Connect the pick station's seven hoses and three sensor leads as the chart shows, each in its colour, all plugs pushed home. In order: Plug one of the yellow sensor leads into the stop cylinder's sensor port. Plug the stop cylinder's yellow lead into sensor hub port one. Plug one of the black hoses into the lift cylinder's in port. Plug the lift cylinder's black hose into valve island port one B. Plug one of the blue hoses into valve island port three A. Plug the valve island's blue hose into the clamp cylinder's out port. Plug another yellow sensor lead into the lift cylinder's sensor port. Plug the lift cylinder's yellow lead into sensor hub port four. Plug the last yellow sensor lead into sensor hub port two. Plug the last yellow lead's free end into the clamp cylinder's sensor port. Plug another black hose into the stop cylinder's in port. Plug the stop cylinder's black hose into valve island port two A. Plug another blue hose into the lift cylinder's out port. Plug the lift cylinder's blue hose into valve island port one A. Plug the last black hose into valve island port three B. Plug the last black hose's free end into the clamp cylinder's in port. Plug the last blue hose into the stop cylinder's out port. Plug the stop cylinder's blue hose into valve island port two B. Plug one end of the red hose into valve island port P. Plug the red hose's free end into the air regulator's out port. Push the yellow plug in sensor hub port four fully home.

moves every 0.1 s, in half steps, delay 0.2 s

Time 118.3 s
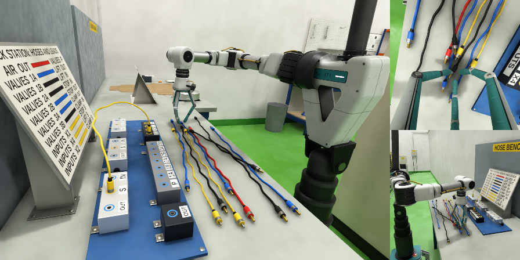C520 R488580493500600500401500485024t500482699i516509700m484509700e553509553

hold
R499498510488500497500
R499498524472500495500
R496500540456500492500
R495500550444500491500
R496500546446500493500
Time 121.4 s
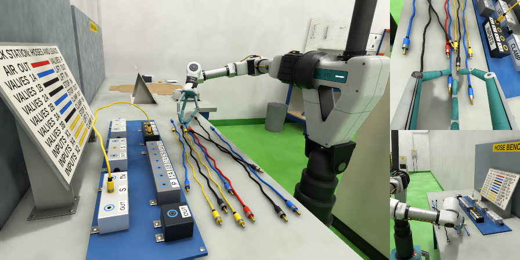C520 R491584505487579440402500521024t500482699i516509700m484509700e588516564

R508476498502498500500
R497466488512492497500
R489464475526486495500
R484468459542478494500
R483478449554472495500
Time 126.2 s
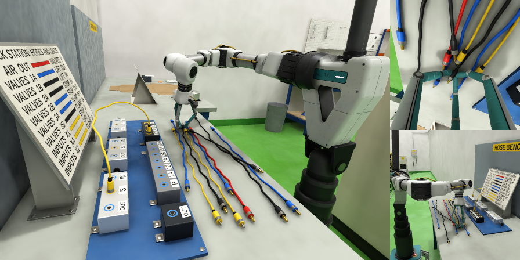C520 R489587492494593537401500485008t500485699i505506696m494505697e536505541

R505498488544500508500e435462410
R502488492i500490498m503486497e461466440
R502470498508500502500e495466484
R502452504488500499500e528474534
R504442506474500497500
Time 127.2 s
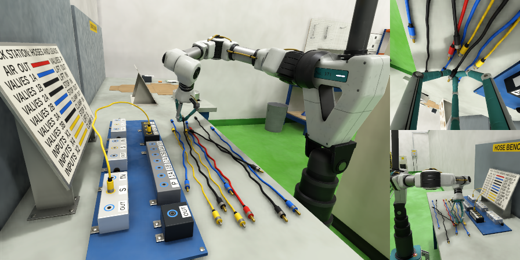C520 R489577492492584553401500485008t500483699i506504697m494504697e529496533

R500494496500500500500t500520493i499488498m500488498
hold
R502492496t500528488i495485495m503485496
R495472490494500498500t500535485i487481491m511480492
R487444479488502497500t500532486i486480490m512479491
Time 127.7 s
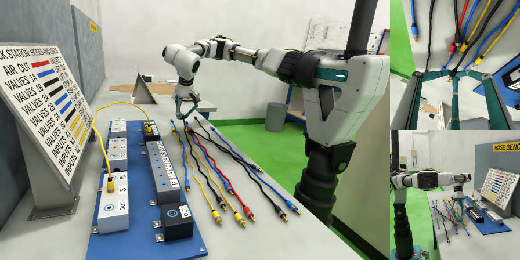C520 R489575492492586550401500485008t500483699i507504697m494504696e531496535

R476406467478504497500t500530488i488479491
R466378456472504496500t500530487m510479491
R461360450466504496500i489479491m510479492
R457354444464504494500m509479492e501462488
R451362435458506494500i490479492m508479493e495460480
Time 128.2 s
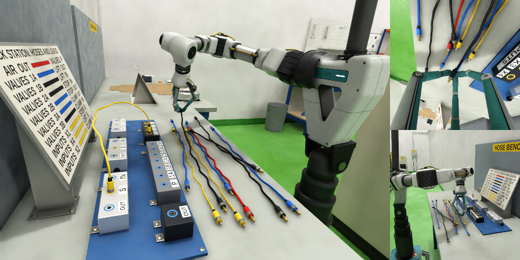C520 R485563487494591541401500486006t500484698i505504696m495504696e532493535

R442374427452506493500
R431394414444508495500
R423412404438508495500t500531487i491478492m507479493
R419426398434510494500
R415436395432510496500
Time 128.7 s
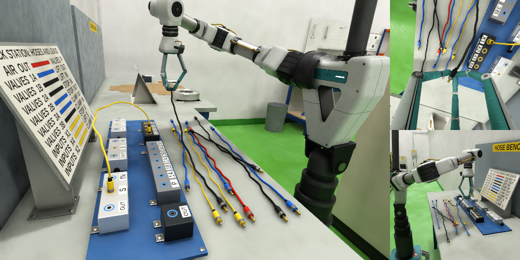C520 R475538472499599513400501490006t500484698i506504696m495504696e530485530

R416450393430510498500
R414466389428510498500e469536472
R412484387426510498500
R410500385424510500500
R414522387426512502500
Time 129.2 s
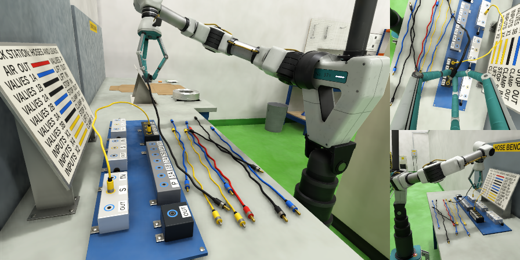C520 R458526448502594467400501496007t500484699i506504697m495504696e523488523

R422546394428512502500
R440586417440510501500
R459624442454508502500e497610510
R474650463466506502500e505608512
R485656475474504503500e509602511
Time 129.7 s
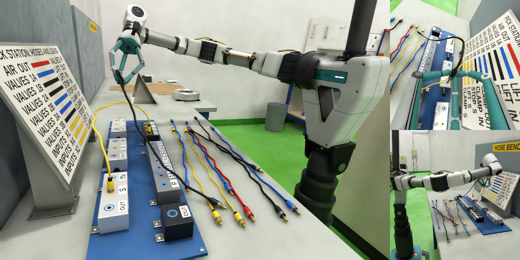C520 R440529424499568426400501502007t500484699i506504697m495504696e517503519

R493644484482504503500
R497626488490502501500t500529489i475485486m524485487
R500596494
R504568496
R504540498
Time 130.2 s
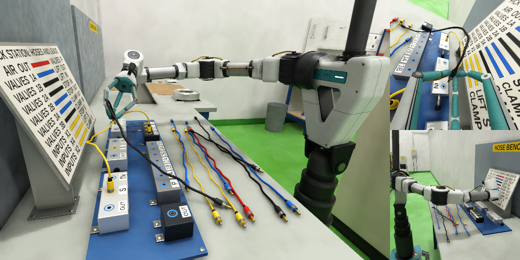C520 R435558418496554416400501505006t500484698i505504696m496504696e519522521

hold
hold
hold
R504498498
hold
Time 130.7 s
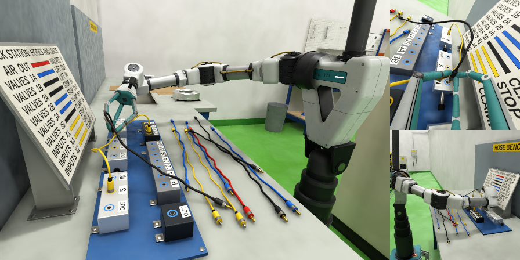C520 R435567418496553415400501505006t500485698i505506696m496506696e519527520

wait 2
R502502496498500498500
R502506494498500494500
R502510492498500492500
R502510494
R504506496500500496500
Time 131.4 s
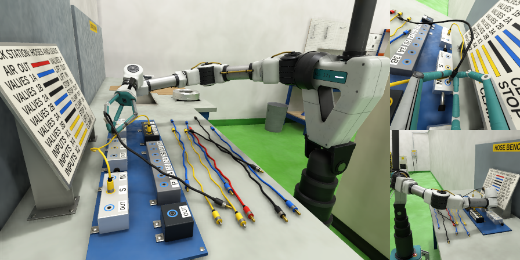C520 R435568417497552415400502505006t500485698i505506696m496506696e519527519

R504502496
hold
hold
hold
hold
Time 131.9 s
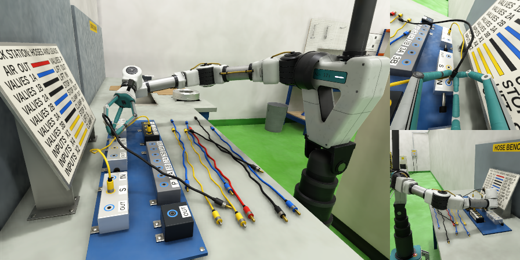C520 R435569417498552415400505505006t500485698i505506696m496506696e518528518

R504500498
R504502496500502500500
R504504496
R502502496
R502502496
hold
R502502498
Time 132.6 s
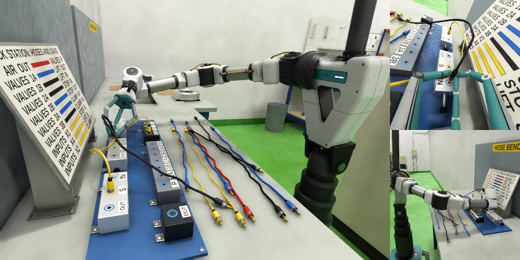C520 R435570416497552415400505506006t500485698i504506696m496506696e518528518

R502502500
R502502502
R502502502
hold
hold
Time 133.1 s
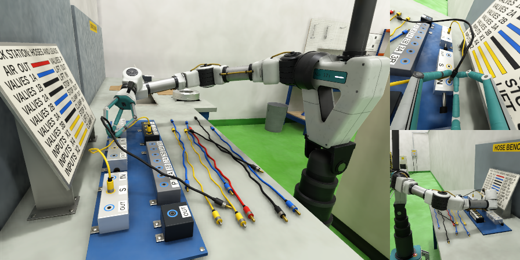C520 R435571416497552415400505506006t500485698i505506696m497506696e518529518

hold
hold
hold
R504500504t500525491i479485489m520485489
R503500510t500523492i482486490m517486491
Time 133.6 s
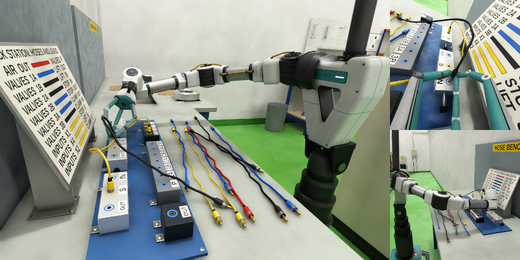C520 R435571417497552415400505506006t500485698i505506696m497506696e518529518

R503500514t500521493i483487492m515487492
R503502514t500520493i485488492m514488493
R503504510m513488493
R504506506t500519494i486489493
Rm512489494
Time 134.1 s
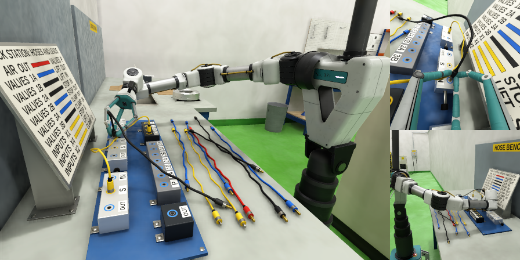C520 R435571418497552415400505506007t500485699i505506697m497506696e519529519

Rt500518494i487489493
R502504504
hold
Ri487489494m511489494
hold
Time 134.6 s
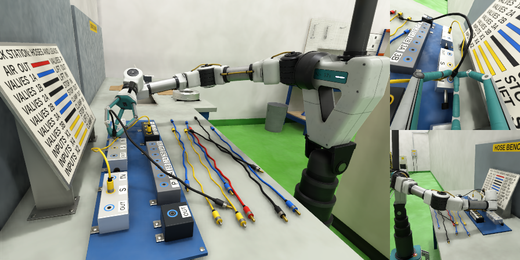C520 R435571418497552415400505506007t500485699i505506697m497506696e519529519

hold
R502504502506500500500t500521493i483487492m515487492
R502506502512498499500t500527489i476483486m522483487
R502506502518498499500t500528489i475482486m523482487
R502508502520498499500
R502510504520500499500t500528489m523482486
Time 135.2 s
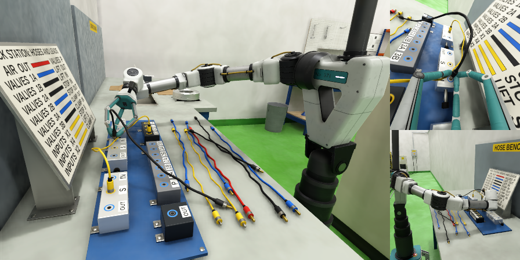C520 R435571419497553415400505506007t500485699i505506697m497506696e519529519

R500506504518500501500
R500506506514500501500i474482486
R500506506510500501500
hold
hold
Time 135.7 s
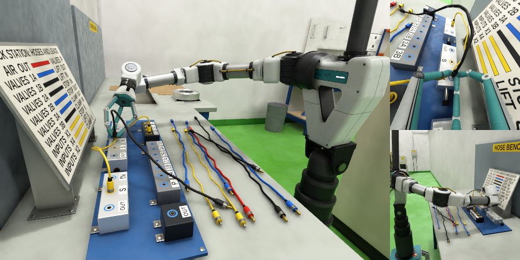C520 R435572419499563422400505506006t500486699i506506697m498506696e517525517

hold
hold
R502502502
R502496502506500500500t500523491i480486489m516485490
R504482498518500503500t500510497i494494497m502493498
R508468492534498504500t500499500i507501502m489501502
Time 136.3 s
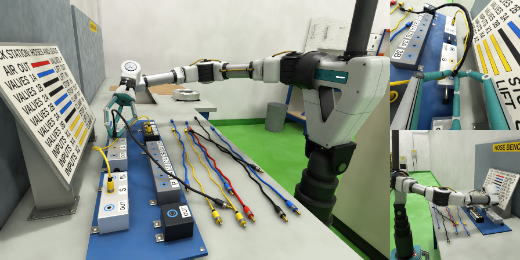C520 R435573419499564423400505506006t500486699i505506697m498506696e516524516

R511454487554498505500t500497501i510502503m487502503
R511446479570498506500i511502503
R509456476580498502500t500498501i507501502
R505470478584500501500i501501500
R501482482580500498500i498500499
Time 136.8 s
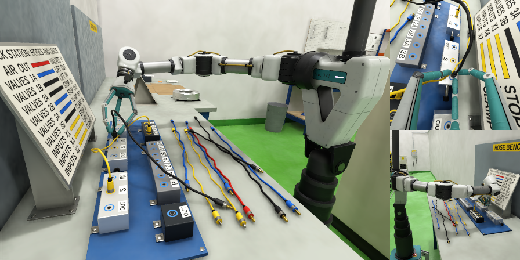C520 R436569419499580440400502505021t500483699i515508700m486508699e513513511

R501488484570502500500
R501492486558502499500t500501500
R503494488544500500500
R502494492530500500500
hold
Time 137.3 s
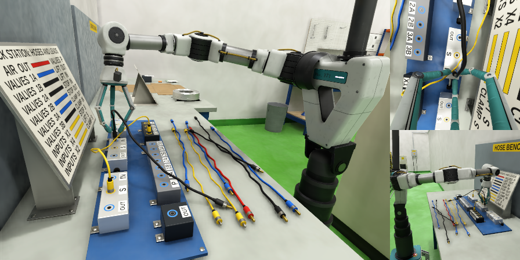C520 R436567418500599487400501506022t500482700i515509699m485509699e506496485

hold
hold
hold
hold
R504502498
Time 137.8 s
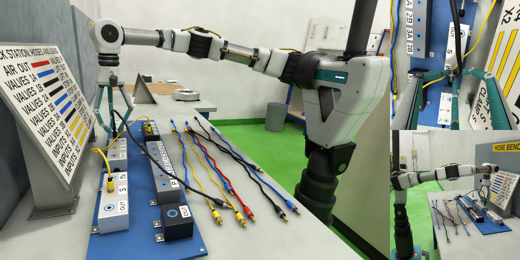C520 R436566418500600500400500506022t500483700i515509699m485509699e505494476

R506504498t500504499i498499500m502499500
Rt500506499i496498500m504498500
Rt500505500i496498500m504498500
Rt500504500i496498500m504498500
Rt500504500i496498500m504498500
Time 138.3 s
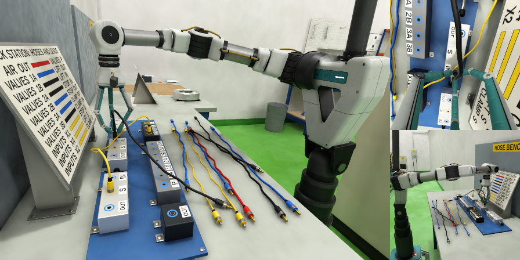C520 R437567418500600500400500506014t500488699i512507699m488507699e505494477

Rt500505500i496497500m504498500
Rt500499500i501500500m504498500
Rt500499500i501500500m504497500
Rt500508497i490494496m508495496
Rm508495496
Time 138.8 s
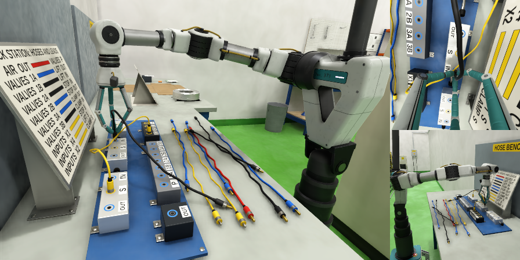C520 R437567418500600500400500506007t500490700i510506700m493504700e505494477

Ri490494496
R502498500t500509497i489493496m509495496
R502500500t500510497i487492495m510494496
R502504500t500511496i486491494m511493495
R502508500t500512496i485490494m513492494
Rt500512495i484490493m514492493
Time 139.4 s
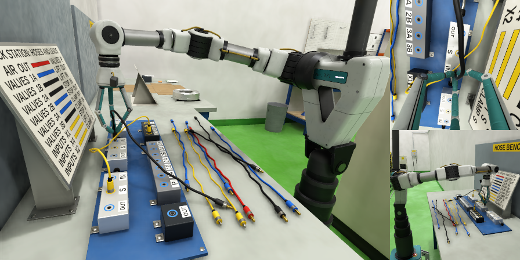C520 R437567418500600500400500506004t500493699i509506699m494504699e505494477

R502508500500498500500t500513495i482489493m515491493
Rt500514494i481488491m516490492
Rt500515494i480487491m517489492
R502508500500500500500t500516494i478486490m519489491
Rt500517493m520488490
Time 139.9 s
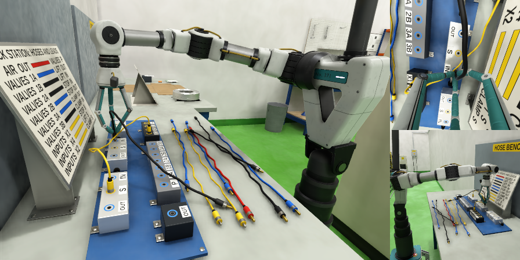C520 R437567418500600500400500505003t500493699i509506699m495504698e505495477

Rt500518493i476485489m521487489
R504506504t500519492i475484488m523487488
R506506506t500520492i474484487m524486488
R506508508t500521491i472483486m525485487
Rt500522491i471482486m526484486
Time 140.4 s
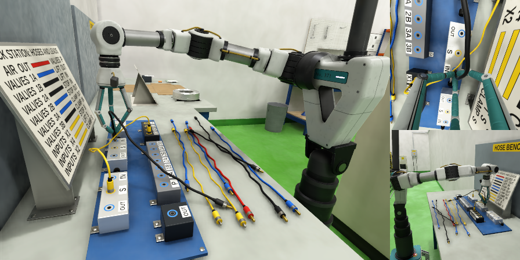C520 R436567418500600499400500505002t500494698i508506699m495503698e505495477

R506508504t500523490i470481484m527484485
Rt500524489i468481483m529483484
Rt500525489i467480482m530482483
Rt500526488i466479481m531481482
Ri465479480m532481481
Rt500528487i463478479m533480480
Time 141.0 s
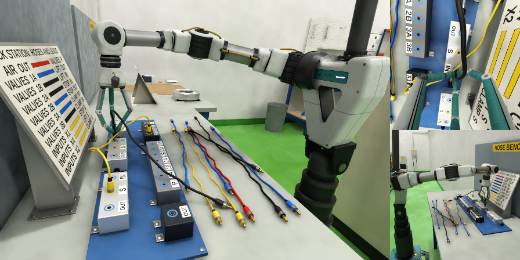C520 R437567419499600499400499505002t500494698i509506699m495503698e505495478

Ri462477478m534479479
R506508504t500529486i461477477m535479478
R506510504t500530485i460476476m537478477
R508512504t500531484i459475475m538478476
R506516504t500532484i458475474m539477475
R506520504t500533483i456474473m540476474
R506522504i455473472m541475473
R506524504t500534482i454472471m542475472
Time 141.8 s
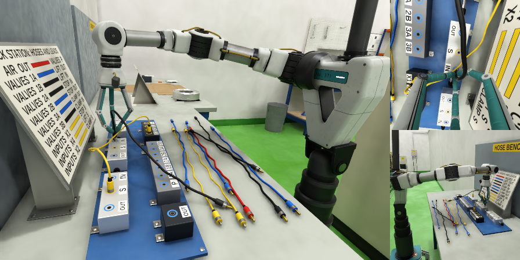C520 R437568419499600499400499505001t500495698i509506699m496504698e505495479

R506528504t500535482i453472470m543474471
R506530504t500536481i452471469m544474470
R506532504
R506524504
hold
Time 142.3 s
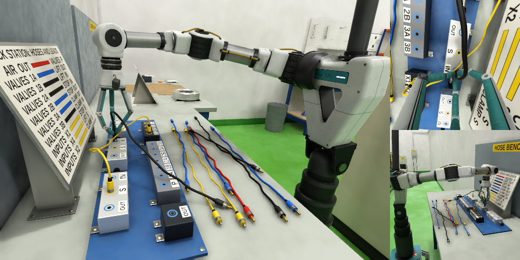C520 R437569419499600498400499505001t500495697i509506699m496504698e505495479

hold
R506514504t500534482i454473471m541475472
R506506506500500496500t500517491i471482484m524485485
R505502510480500497500t500494499i497497497m498500498e505510548
R507502518454500500500t500482502i511505501m484508502
R508498528422500502500t500481503i512507502m482510503
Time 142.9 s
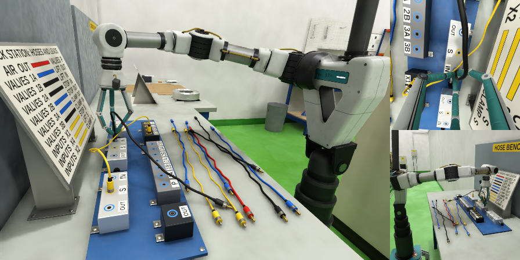C520 R437569419499600498400499505002t500495697i509506698m496504698e505495479

R508496534398500503500i512507502
R506494538382500504500t500497501i504503501m496502501
R504494540382500504500t500501500i500499500m501499500
R501482548412502505500
R499466554448504505500t500497500i502501500m498501500
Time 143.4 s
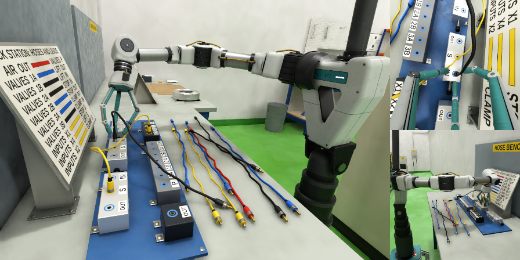C520 R438569420498587451400501504038t500475700i522513700m478513700e512508509

R501446562t500491500i507505500m492505500e531506548
R506438570t500490500i508505500m491505500
R508428583504500500500
R507418593516498499500
R507404601534498498500
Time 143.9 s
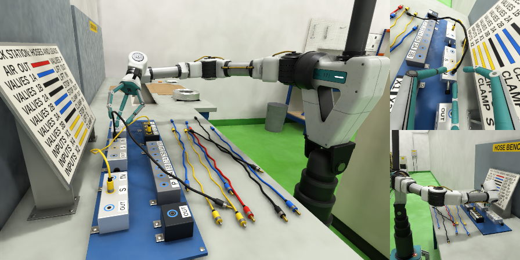C520 R437561430495562422400500506051t500468700i528516700m472516700e522520526

R509394595546500496500t500503500i497498500m503498500
R517396559540504496500t500509500i492495500m508496500
R529406512530510498500t500512500i489494500m511494500
R554420459522520497500t500512500i490494500m510494500e510448505
R576432420520528497500t500510497i487493496m513492496e514446509
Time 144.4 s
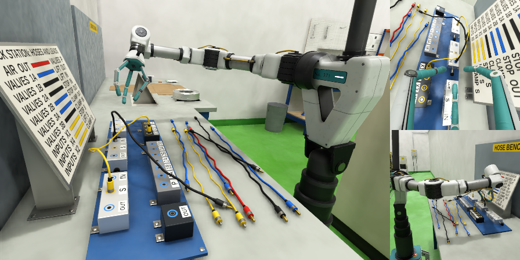C520 R439546447496574433400500505052t500468700i528516700m472516700e524507528

R598448393522536497500t500501500i498499500m502499500
R611470380522540495500t500507498i492495497m509495497
R613486372522542493500t500518495i480488492m521488492
R615492370523544491500t500500501i499499500m501500500
R615494370523544491500t500490503i511507504m489507504
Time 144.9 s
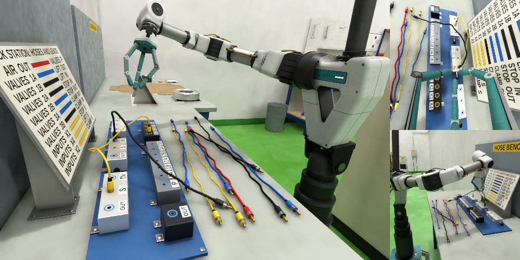C520 R453532435487585449403500525018t500483698i513508698m487507698e526496529

R615494372523544489500t500490503m489507504e465426408
R613494372521544487500e466422394
R613498372521544487500
R609512374519544485500
R605530377519542485500
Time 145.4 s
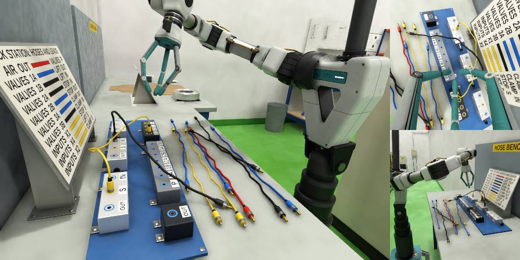C520 R474532411481593468415500552023t500482699i516509699m485509699e520482514

R598554385517540485500
R594574393515538485500e477484367
R590588397513536485500e481498371
R588594399511534485500
R585598400511534485500
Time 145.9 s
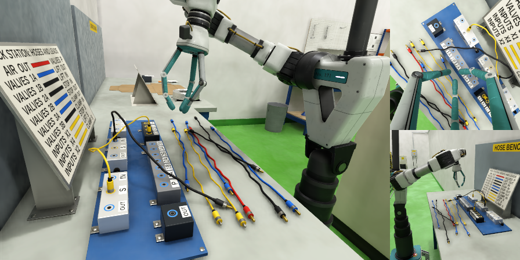C520 R494539387484598486433500574024t500481699i516509699m484509699e513472486

R585600400509534484500
R583600402509534484500
R583600406507532484500
R568596422505528486500e501548402
R551592443503520490500e500550426
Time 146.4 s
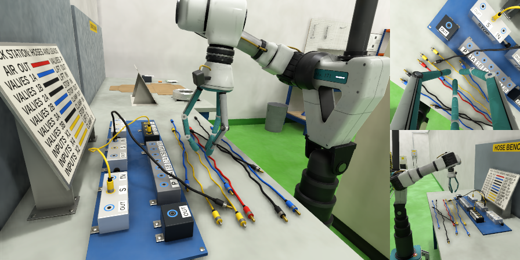C520 R511559368493600497453500588024t500481699i516509699m484509699e510476458

R532578466502512494500e498544454
R519562483500506496500e495538476
R506538492
hold
hold
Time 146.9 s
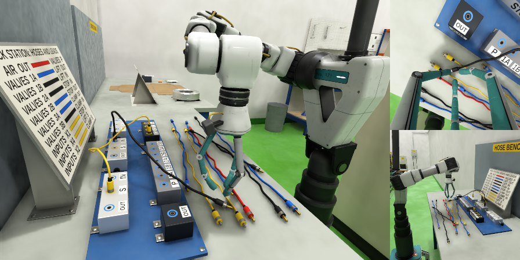C520 R521577357500600500466499594024t500481699i516509699m484509699e510485443

hold
hold
R502498500500512500500
R502498500500526500500
R502496502500542502500
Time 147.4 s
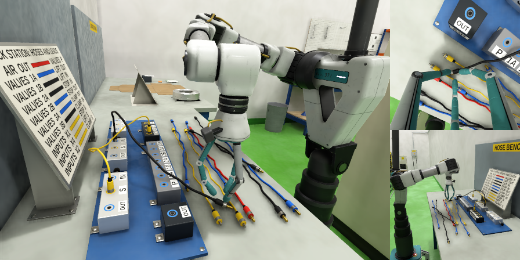C520 R521579356500600500466500594024t500481699i516509699m484509699e510487443

R502496502500554502500
R502496502500556502500
R502496502500552500500
R502498500500540500500
R502498500500530500500
